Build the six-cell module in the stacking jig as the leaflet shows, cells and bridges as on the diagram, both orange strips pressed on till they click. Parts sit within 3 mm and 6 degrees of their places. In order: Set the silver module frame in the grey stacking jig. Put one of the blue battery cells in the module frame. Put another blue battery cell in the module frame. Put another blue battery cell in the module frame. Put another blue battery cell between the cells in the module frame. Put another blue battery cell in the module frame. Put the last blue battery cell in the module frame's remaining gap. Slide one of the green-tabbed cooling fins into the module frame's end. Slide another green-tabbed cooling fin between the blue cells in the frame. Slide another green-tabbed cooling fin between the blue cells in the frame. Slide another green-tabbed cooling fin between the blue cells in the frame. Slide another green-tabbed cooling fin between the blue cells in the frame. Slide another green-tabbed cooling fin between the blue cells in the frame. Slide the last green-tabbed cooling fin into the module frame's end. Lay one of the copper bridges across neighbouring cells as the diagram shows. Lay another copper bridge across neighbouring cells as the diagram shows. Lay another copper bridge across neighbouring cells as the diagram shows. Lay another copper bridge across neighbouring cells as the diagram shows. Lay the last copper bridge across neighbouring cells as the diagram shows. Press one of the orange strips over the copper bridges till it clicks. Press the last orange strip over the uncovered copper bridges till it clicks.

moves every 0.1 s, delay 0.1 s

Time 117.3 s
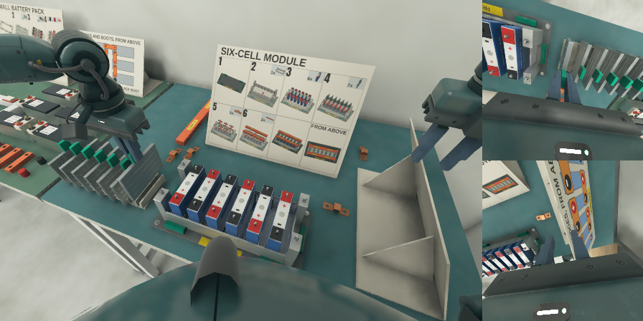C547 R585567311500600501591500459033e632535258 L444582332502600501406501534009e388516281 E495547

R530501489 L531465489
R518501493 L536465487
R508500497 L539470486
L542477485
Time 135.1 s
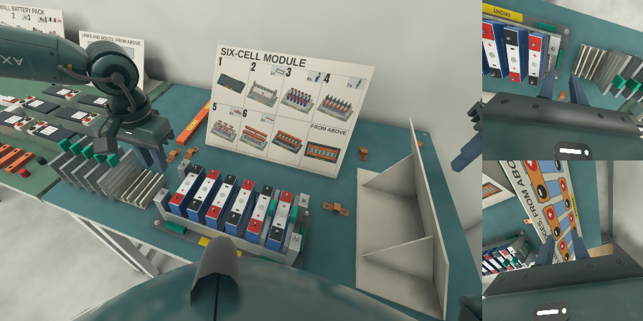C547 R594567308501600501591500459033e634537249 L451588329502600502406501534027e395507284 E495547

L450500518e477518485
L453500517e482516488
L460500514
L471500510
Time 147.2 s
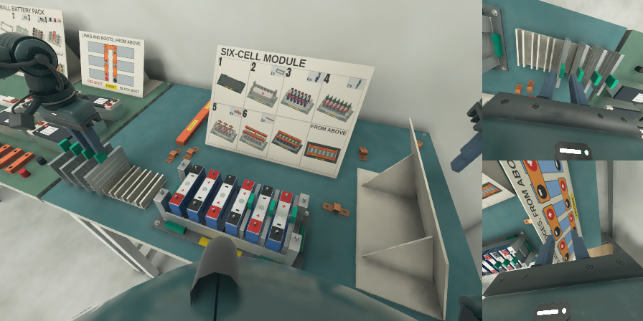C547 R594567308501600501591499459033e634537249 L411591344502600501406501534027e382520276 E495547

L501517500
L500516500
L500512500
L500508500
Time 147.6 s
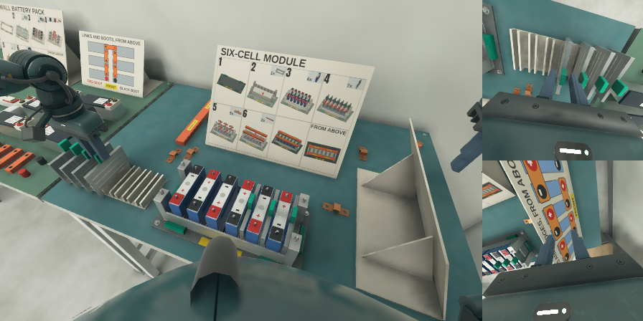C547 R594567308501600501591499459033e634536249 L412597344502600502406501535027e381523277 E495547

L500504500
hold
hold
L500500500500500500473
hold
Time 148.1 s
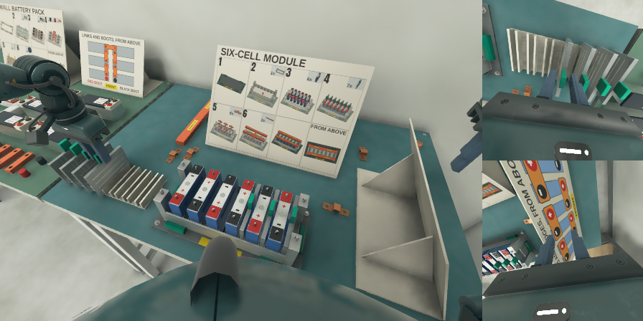C547 R594567308501600501591499459033e634537249 L412598344502600502406501535027e381523277 E495547

hold
hold
hold
hold
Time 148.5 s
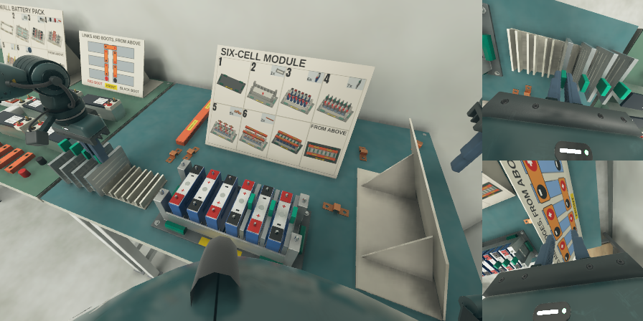C547 R594567308501600501591499459033e634537249 L412598345502600502406501535009e381523277 E495547

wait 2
L500497500
L500493500
L500486500
L500480500
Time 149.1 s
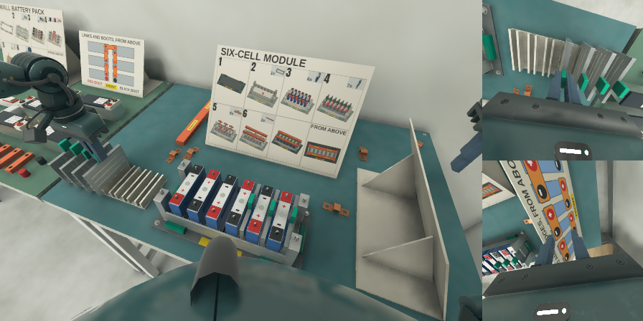C547 R594567308501600501591499459033e634537249 L412595344502600502406501535009e381522276 E495547

L503475499
L507472498
L515469495e504483498
L524467492
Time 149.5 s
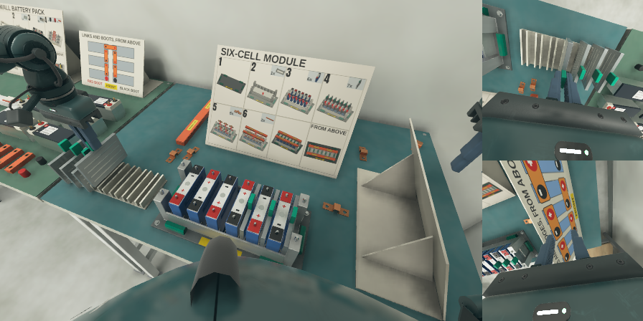C547 R594567308501600500591499459033e634536249 L415583343502600502406501535009e382517275 E495547

L530464490
L534464488
L538469487
L540475486
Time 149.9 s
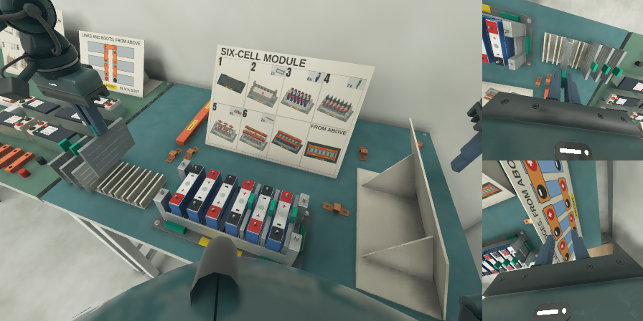C547 R594567308501600501591499459033e634536249 L430568338501600502406500535009e385510275 E495547

L543484485
L546493484e517486510
L548497483e520486512
L549499483500499499500e523488514
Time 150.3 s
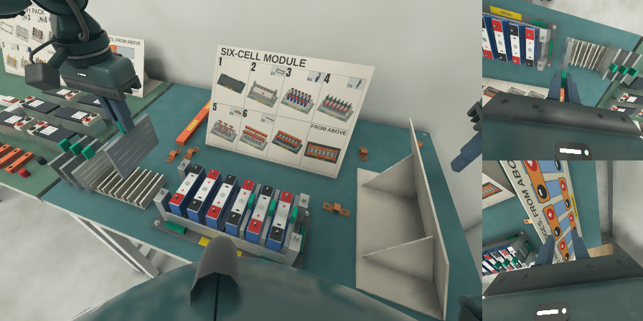C547 R594567308501600501591499459033e634537249 L447564331501600502406500535009e391505278 E495547

L550500483
L550500483
L549502482
L548504483
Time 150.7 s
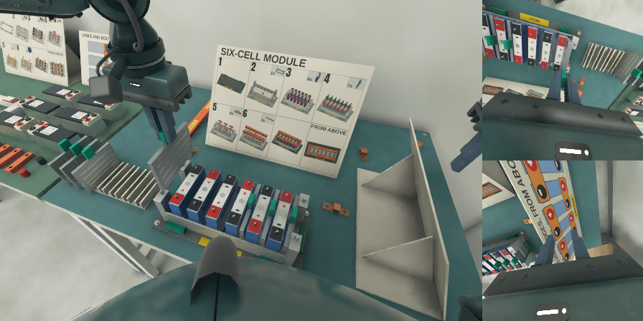C547 R594567308501600500591499459033e634536249 L472565323502600501406501534009e405499287 E495547

L547507484
L545509484e537493513
L537507487
L526505491500500500500
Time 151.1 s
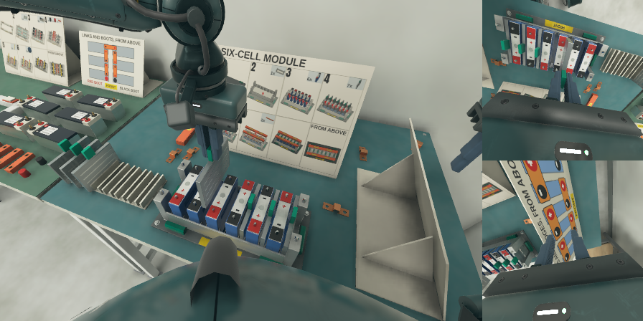C547 R594567308501600501591499459033e634537249 L490568316501600501406501534009e417497292 E495547

L514503495
L505501498
hold
hold
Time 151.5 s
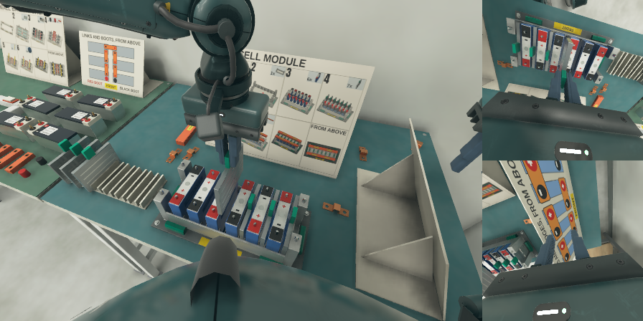C547 R594567308501600501591499459033e634537249 L495570314501600501406501534009e424497294 E495547

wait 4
L500501500
L500504499
L500510498
L500513499
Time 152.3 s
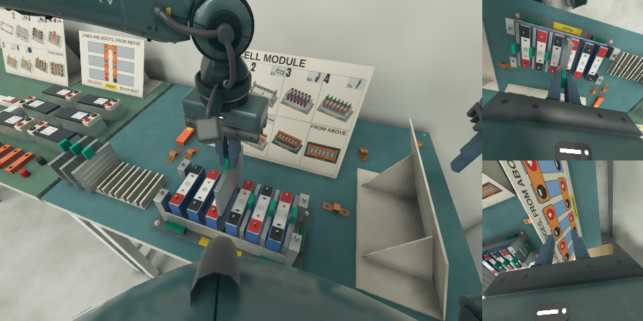C547 R594567308501600501591499459033e634537249 L495572314501600501406501534009e424497295 E495547

L500514499
L500515500
L500516500
L500516500
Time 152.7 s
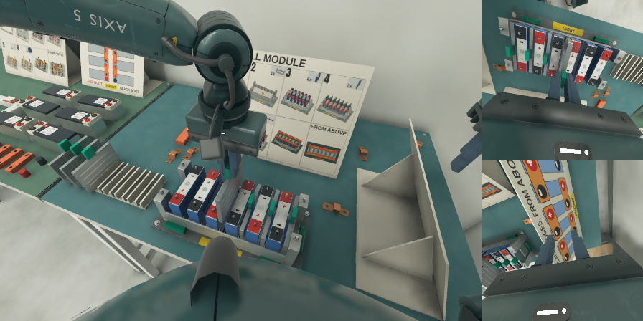C547 R594567308501600501591499459033e634537249 L495579314501600501406501534009e425500296 E495547

L500517500
L500518500
L500518500
L500518500
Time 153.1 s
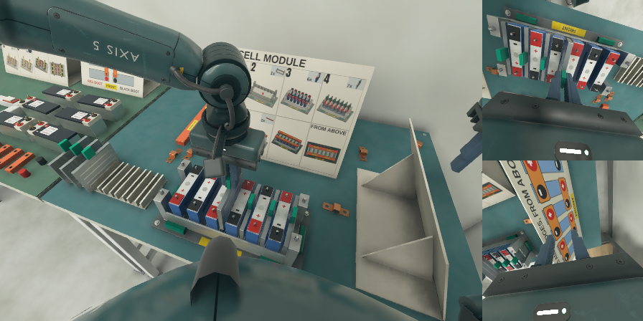C547 R594567308501600501591499459033e634537249 L495586314502600501406501534009e426503298 E495547

L500518500
L500518499
L500516500
L500513500e504504502
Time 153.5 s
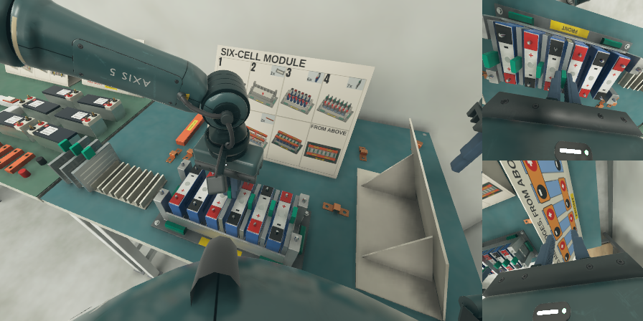C547 R594567308501600501591499459033e634537249 L495595314502600501406501534009e427508301 E495547

L500509500e503502501
L500505500e501501501
L500502500e501501501
L500501500
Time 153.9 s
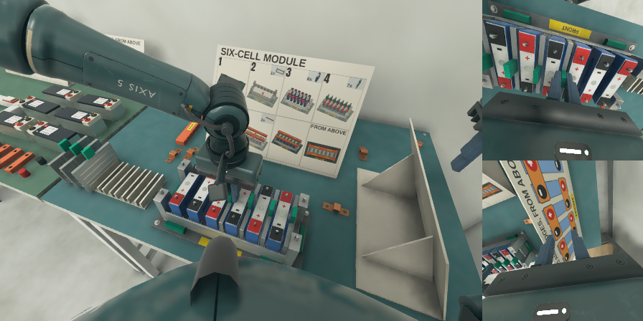C547 R594567308501600501591500459033e634536249 L495598314502600501406501534009e428508301 E495547

hold
hold
L500501500500500500510
hold
hold
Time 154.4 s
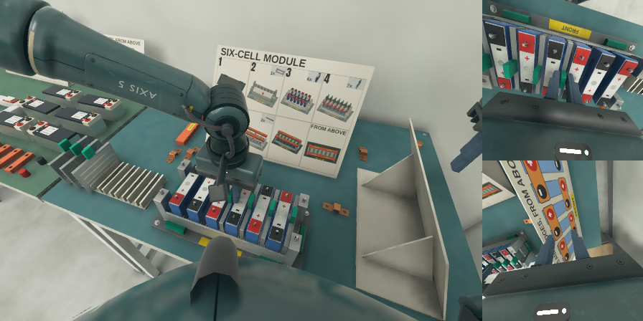C547 R594567308501600501591499459033e634537249 L495598314501600501406501534019e428508301 E495547

hold
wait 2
L500496500
L499492500
L497487501
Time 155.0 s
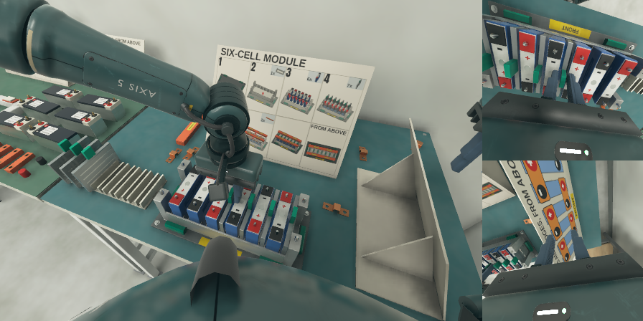C547 R594567308501600501591499459033e634536249 L495596314502600501406501534019e428508301 E495547

L492483503
L481484507
L469488511500500500509
L459492514
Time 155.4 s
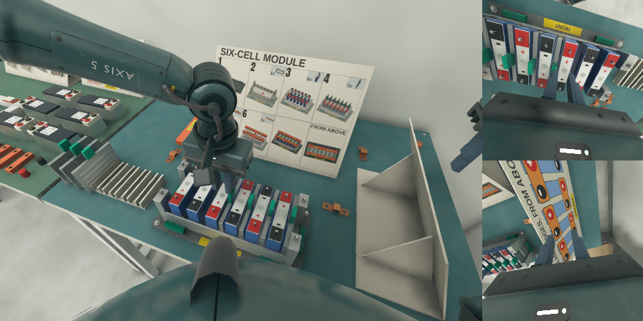C547 R594567308501600501591500459033e633537249 L489590316502600501406501534019e423506299 E495547

L452497517
L450499518
L450500518e466505482
L450501518e469505482
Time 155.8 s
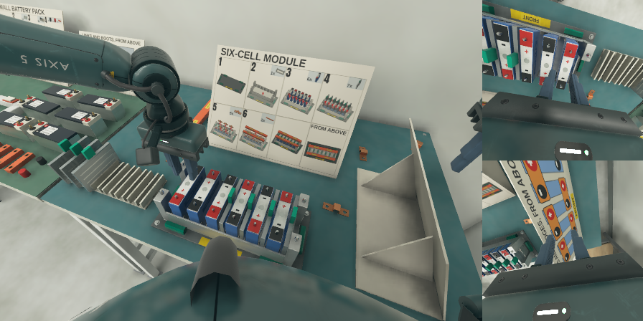C547 R594567308501600501591500459033e634536249 L465588325502600501406502534028e402507290 E495547

L450500518e471507482
L450500518e473509482
L450501518e477509483
L450501518e480509485
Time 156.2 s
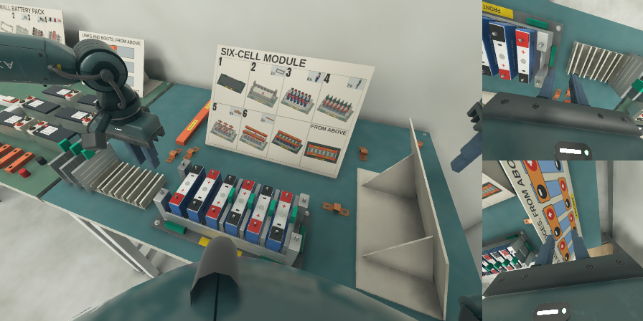C547 R594567308501600501591500459033e634537249 L443589333502600502406502534028e390511282 E495547

L450500518e483510487
L450500518500501500500e484514488
L450501518e486517491
L450501518
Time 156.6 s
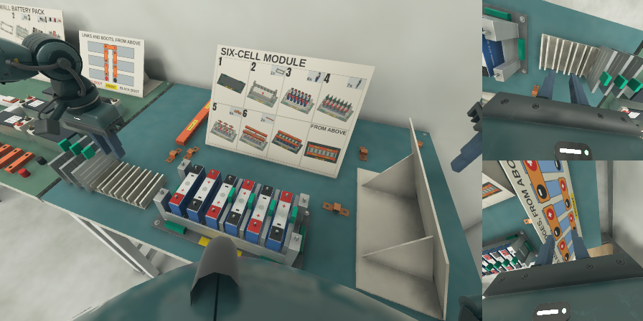C547 R594567308501600501591500459033e634537249 L421588341503600502406502535028e383517276 E495547

L453500517
L462500514
L472500510
L485500506
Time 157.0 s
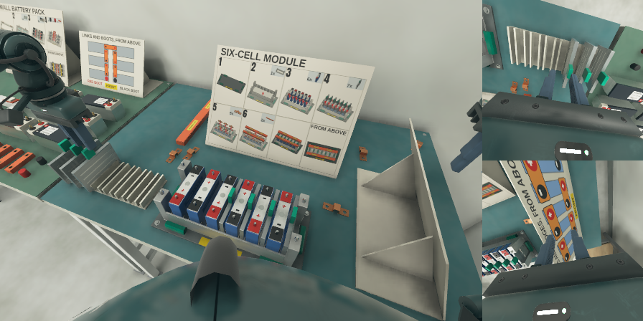C547 R594567308501600501591499459033e634537249 L403589348503600502406502535028e381521275 E495547

L495500502
L499500501
hold
hold
hold
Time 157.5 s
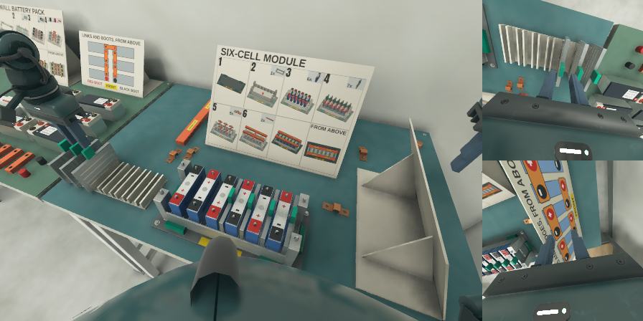C547 R594567308501600501591499459033e634537249 L402589348502600502406501535028e381521275 E495547

L501502500
L501505500500499501500
L501510500
L501514500
L500515500
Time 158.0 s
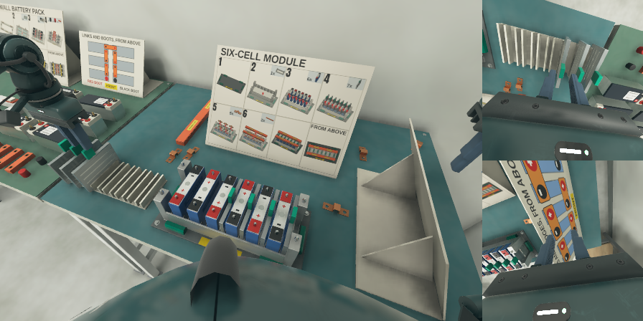C547 R594567308501600501591499459033e634537249 L402592348501600502406500534028e381522276 E495547

L500515499
L500512500
L500508500
hold
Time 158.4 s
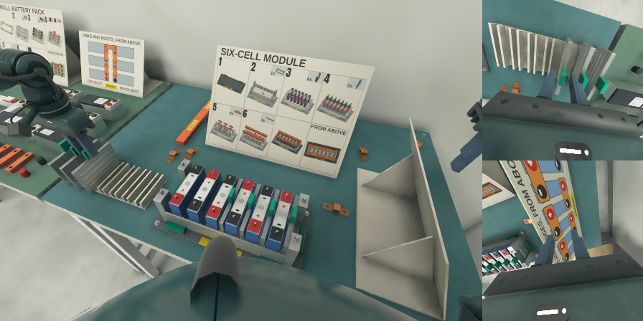C547 R594567308501600501591499459033e634537249 L402597348501600502406501534028e381524277 E495547

L500501500
L500500500500499500473
hold
L500500500
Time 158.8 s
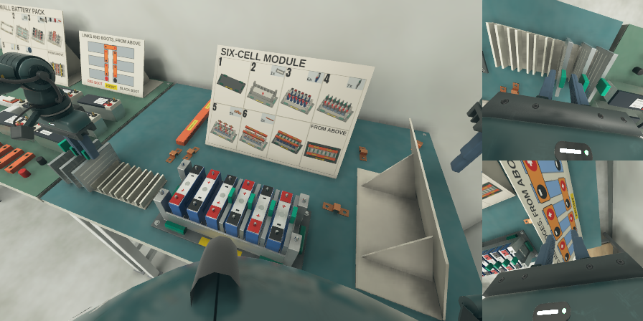C547 R594567308501600501591499459033e634537249 L402598348501600502406500533023e381524277 E495547

hold
hold
hold
hold
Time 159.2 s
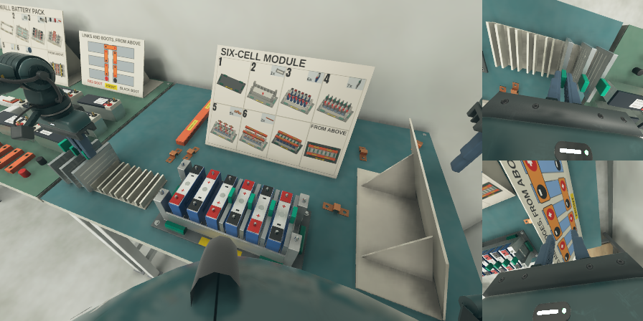C547 R594567308501600501591499459033e634537249 L402598348501600502406500533009e381524277 E495547

hold
L500497500
L500492500
L500484500
L501478500
L505474499
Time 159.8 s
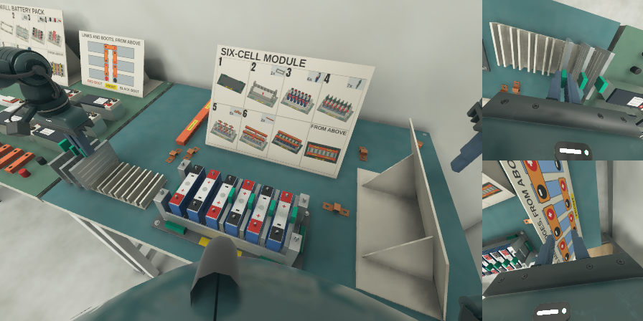C547 R594567308501600501591499459033e634537249 L402594348501600502406501533009e381522276 E495547

L510471497e502485497
L520469493
L531468489
L538469486499501500500
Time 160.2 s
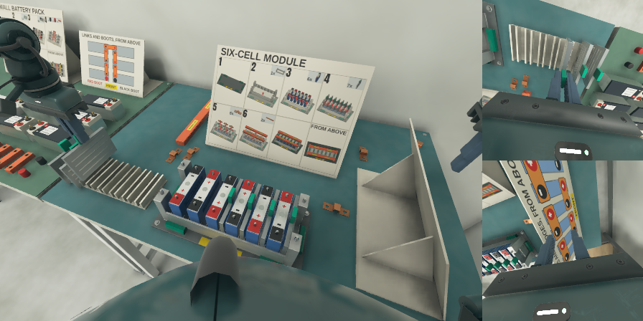C547 R594567308501600500591499459033e634536249 L409581346501600502406500533009e382516274 E495547

L542472485
L545479484
L548486483e512485506
L550494482e514486508
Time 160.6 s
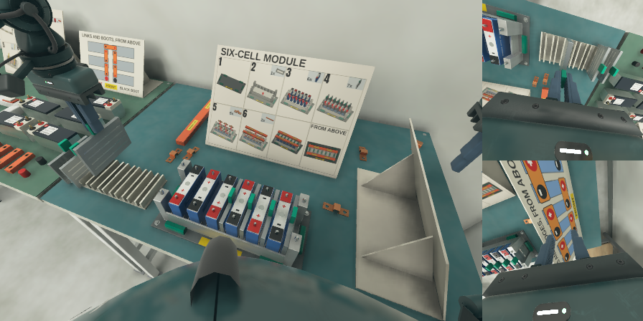C547 R594567308501600500591499459033e634537249 L428570339501600501406501534009e386509276 E495547

L551498482e516488511
L551500481e519489513
L551499481e522489515
L552499481e526489516
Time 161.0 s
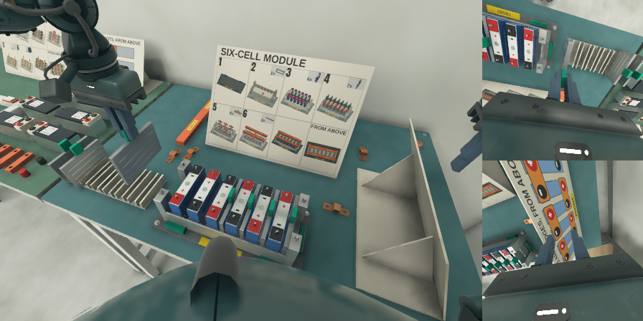C547 R594567308501600501591499459033e634537249 L448569331501600501406501534009e392505280 E495547

L552499482e529489516
L551500482e531490516
L549499483e533490515
L540500485
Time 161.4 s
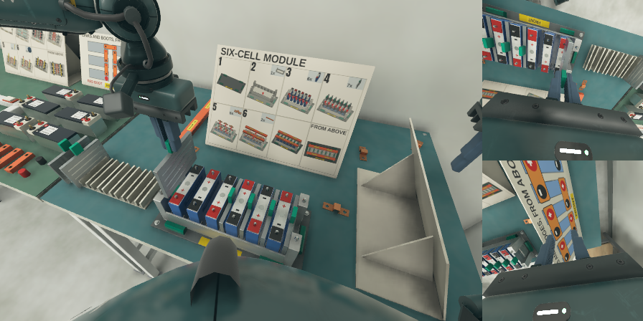C547 R594567308501600501591499459033e634536249 L474570322501600500406501534009e409499289 E495547

L530500489
L516500494
L506499498
hold
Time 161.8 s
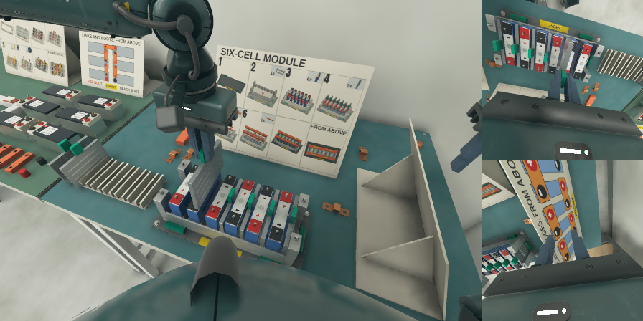C547 R594567308501600501591499459033e634537249 L484570318501600500406501534009e415498292 E495547

hold
hold
L500500500
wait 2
L500501500501501500500
L500504500
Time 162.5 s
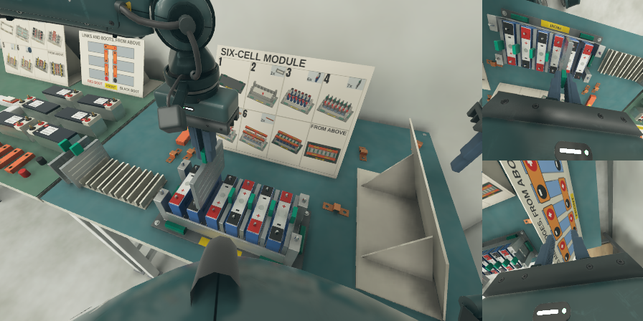C547 R594567308501600501591499459033e634537249 L485570318501600500406501534009e415498292 E495547

L500509501
L500513501
L500515500
L500514500
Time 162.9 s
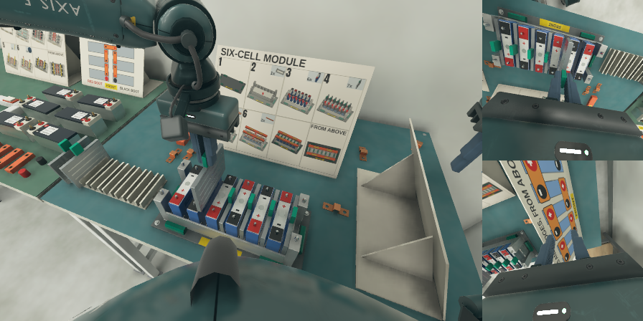C547 R594567308501600501591499459033e634536249 L485574318501600501406501535009e416500293 E495547

L500515500
L500516500
L500517500
L500518500
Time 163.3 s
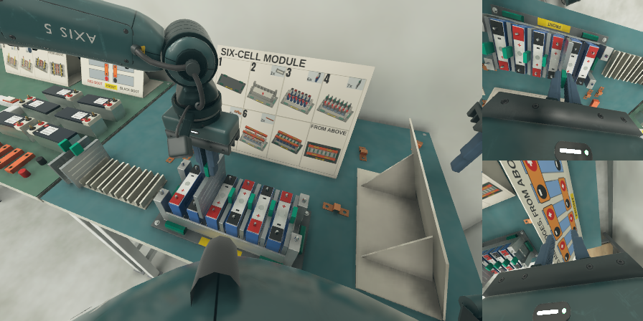C547 R594567308501600501591499459033e634537249 L485582318501600501406501535009e416503295 E495547

L500519500
L500518500
L500518500e504505504
L500517500
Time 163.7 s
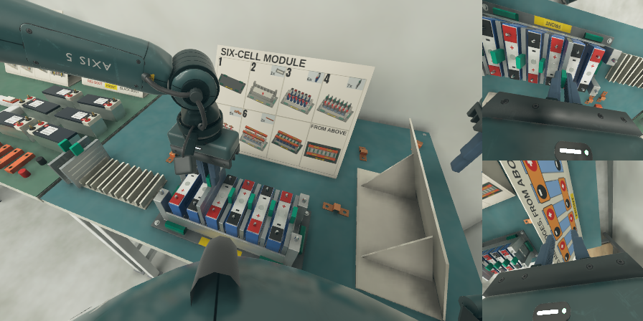C547 R594567308501600501591499459033e634536249 L485590318501600501406501535009e418507298 E495547

L500515500
L500513500
L500509500
L500505500
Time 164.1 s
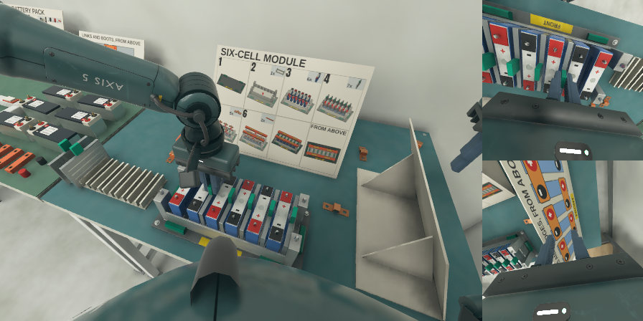C547 R594567308501600501591499459033e634537249 L485597318501600501406501535009e419509299 E495547

L500503500
hold
hold
L500501500500500499510
hold
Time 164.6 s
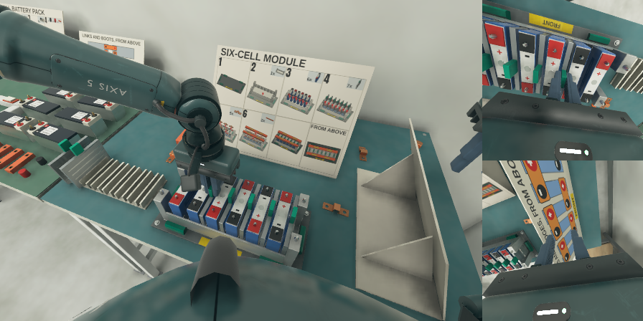C547 R594567308501600501591500459033e634537249 L485598318501600501406501535009e419510299 E495547

hold
hold
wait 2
L500497500
L499493500
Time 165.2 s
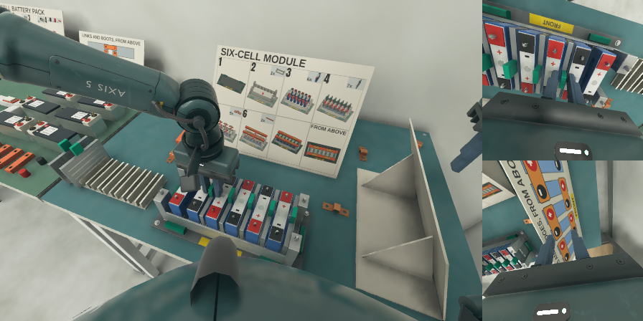C547 R594567308501600501591499459033e634537249 L485598318502600501406502535019e418510299 E495547

L497487501
L493483503
L482484507
L470487510500500501509
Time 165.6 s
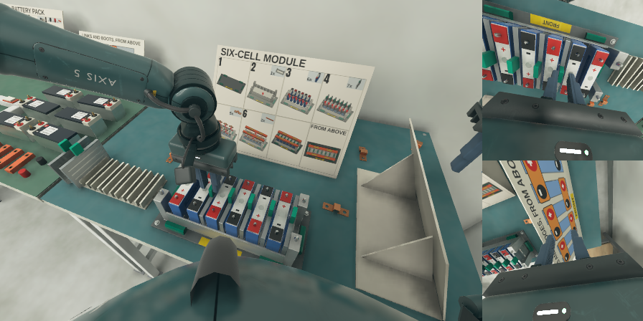C547 R594567308501600501591500459033e634537249 L483592319502600501406502535019e414507296 E495547

L459492514
L453496516500500500500
L450499518e468504481
L450500518
